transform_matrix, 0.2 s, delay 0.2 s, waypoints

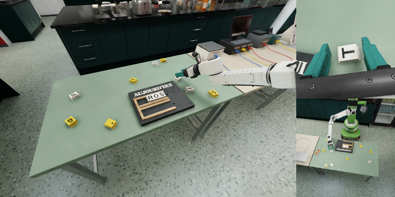R 968 -350 61, 78 17 -61, 21 -98 0, 60. Base. Head -29 47. Camera 512 156 495, 60 -33 -73, -48 -87 0
matrix: 0.591 0.211 0.778 0.968 0.131 -0.977 0.166 -0.350 0.796 0.004 -0.606 0.061; gripper: 0.060
base: 0.000 0.000 0.000
head: -0.506 0.821

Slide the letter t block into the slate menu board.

matrix: 0.591 0.207 0.780 0.971 0.128 -0.978 0.162 -0.349 0.796 0.004 -0.605 0.050
